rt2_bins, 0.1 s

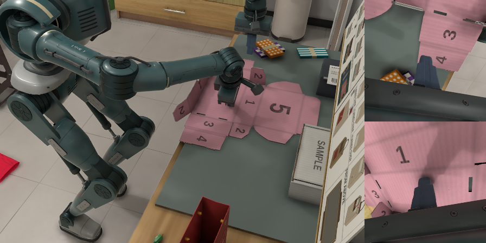R 562 -26 24, 0 36 -93, 1 -93 -36, 0. L 567 189 83, 0 0 -100, -100 0 0, 0. Base. Camera 755 -1030 851, -25 70 -67, 94 33 0

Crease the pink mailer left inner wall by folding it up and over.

0 128 128 128 128 128 128 255 123 144 117 128 128 128 255 128 128 128
